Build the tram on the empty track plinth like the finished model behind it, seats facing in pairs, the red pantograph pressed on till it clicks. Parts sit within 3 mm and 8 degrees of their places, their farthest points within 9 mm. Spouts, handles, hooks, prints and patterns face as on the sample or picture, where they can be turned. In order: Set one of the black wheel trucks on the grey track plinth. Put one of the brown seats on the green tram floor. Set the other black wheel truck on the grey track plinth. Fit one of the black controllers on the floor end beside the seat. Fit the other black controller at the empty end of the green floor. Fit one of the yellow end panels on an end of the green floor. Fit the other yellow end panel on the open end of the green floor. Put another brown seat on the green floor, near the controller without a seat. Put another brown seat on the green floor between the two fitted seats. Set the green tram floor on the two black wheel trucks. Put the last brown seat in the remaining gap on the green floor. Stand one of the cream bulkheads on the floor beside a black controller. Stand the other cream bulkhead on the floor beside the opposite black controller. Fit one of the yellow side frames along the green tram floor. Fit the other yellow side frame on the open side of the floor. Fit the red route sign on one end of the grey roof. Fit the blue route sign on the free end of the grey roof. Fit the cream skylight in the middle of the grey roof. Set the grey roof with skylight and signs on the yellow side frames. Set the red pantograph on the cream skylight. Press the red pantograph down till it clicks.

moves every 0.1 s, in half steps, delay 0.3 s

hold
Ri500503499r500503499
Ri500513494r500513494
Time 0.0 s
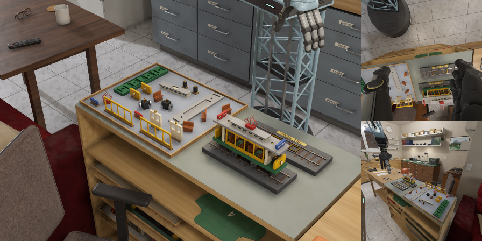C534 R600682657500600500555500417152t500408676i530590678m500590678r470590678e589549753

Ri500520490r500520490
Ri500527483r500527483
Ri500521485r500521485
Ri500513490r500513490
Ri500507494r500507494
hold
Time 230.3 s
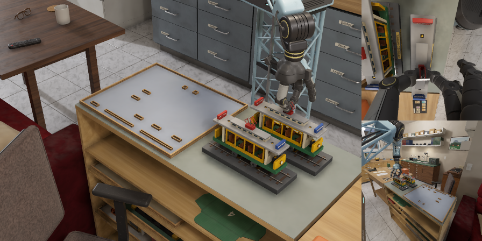C534 R587718601501600498570500571000t500489673i530595676m500510676r470594676e560602705

R500506504t500509496m500479490
R500504504498500502500t500502499m500494497
R498502504t500499500m500501500
R498500502
R498500502t500498500
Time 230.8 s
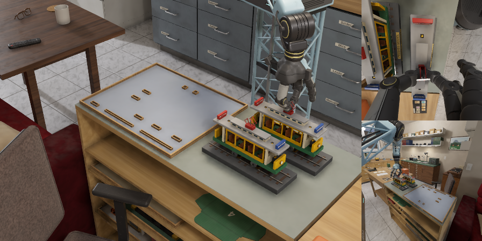C534 R587718602501600498570501572000t500491672i530595676m500510676r470594676e560602705

R500498502m500500499
Rt500496501i500502499m500504500r500502499
Rt500489502i500512494m500509501r500512494
R500498500t500482502i500517491m500513501r500520489
Rt500482502i500516490m500513501r500520488
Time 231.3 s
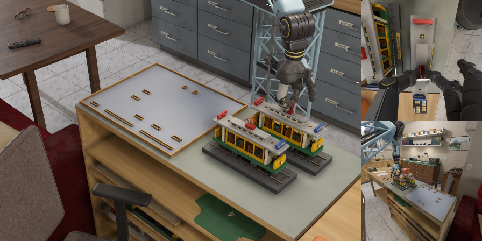C534 R587718602500600497570502571001t500488673i530595676m500512677r470594676e560601705

Rt500485501i500516489m500512500r500516489
Rt500489501i500513490m500511501r500511492
Ri500509493r500507494
Ri500505496
Rm500502500
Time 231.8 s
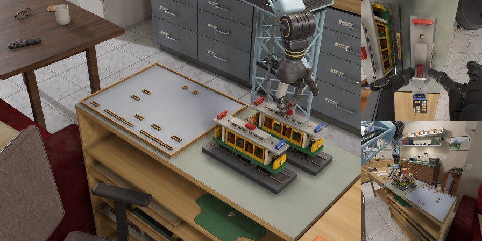C534 R587718602500600497570502571032t500471675i530612667m500526678r470615665e561601705

R498496500t500497500i500501499m500503500
R498486500t500497500
R500476500m500502500
R500470500i500502498
R500454500i500503497
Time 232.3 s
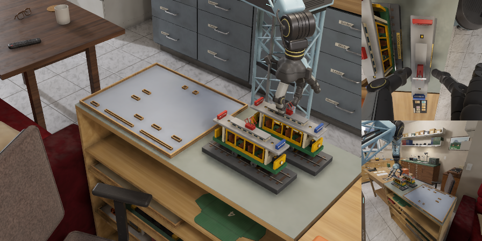C534 R587718602500600497570502571050t500462676i530624657m500536678r470624657e561600705

R500430500
R506408504
R516400510i500504496
R522410514
R526428516502500500500
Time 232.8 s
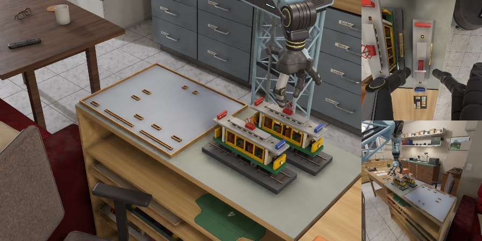C534 R587707602500600497570502571054t500460676i530622659m500537678r470624657e561596708

R522450514
R518466510
R510482506
R504492504
hold
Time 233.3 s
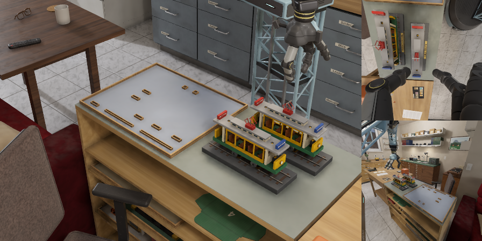C534 R592687605500600497570502571054t500460676i530622659m500538678r470624657e564586714

hold
hold
R486510508t500497500m500503500
R470520516t500493500m500507500
R450536525t500490500m500510500
R436546533t500491500
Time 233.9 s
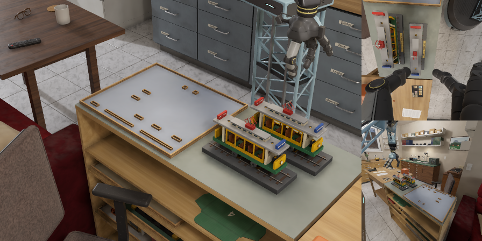C534 R594685606500600498570501571054t500460676i530622659m500538678r470624657e565585715

R426556539502500498500
R424560539t500497500
R432570535504500500500
R444580529504500500500
R464590520
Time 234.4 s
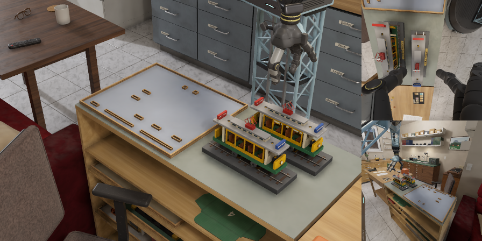C534 R581694612500600498570501572073t500450676i530622659m500547678r470624657e557584719

R480594512502502500500
R494584504
R500568500
R500548500500500500500
R498534502
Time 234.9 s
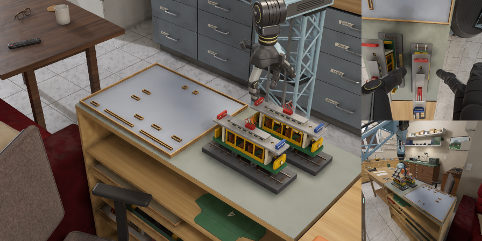C534 R569715619501600501570499571075t500450676i530622659m500548678r470624657e549590718

R500520500
R500512500
R500506502
hold
hold
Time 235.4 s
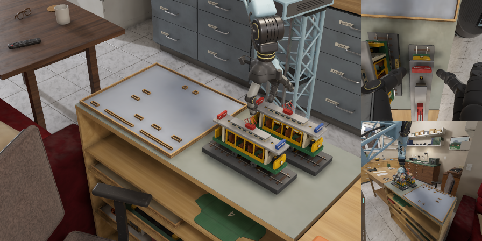C534 R568727619501600501571498571075t500450676i530622659m500548678r470624657e548597714

hold
R500480500
R500460500
R500432500
R500418500
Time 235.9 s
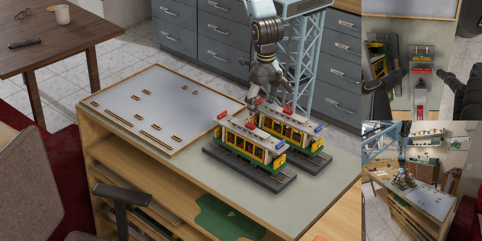C534 R568728619501600501571498571075t500450676i530622659m500548678r470624657e548597714

R500410500
R500414500
R500428500
R500444500
R500462502
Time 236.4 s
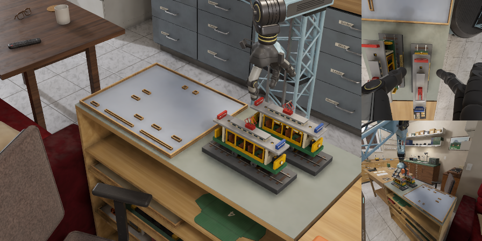C534 R569710619501600501571499571075t500450676i530622659m500548678r470624657e549589719

R500474500
R500488500
R500496500
hold
hold
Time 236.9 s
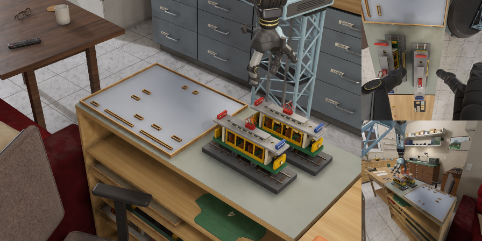C534 R569698619501600501571499571075t500449676i530622659m500548678r470624657e550583723

hold
hold
hold
hold
hold
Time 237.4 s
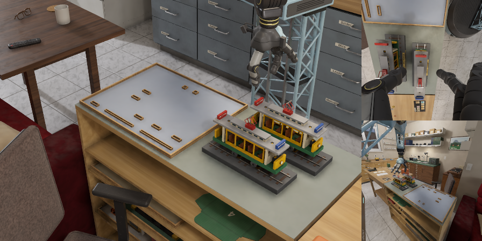C534 R569698619501600501571498571075t500449676i530622659m500548678r470624657e550583723

hold
hold
hold
hold
hold
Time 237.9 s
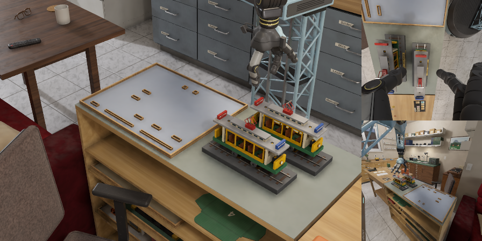C534 R569698619501600501571498571075t500449676i530622659m500548678r470624657e550583723

done
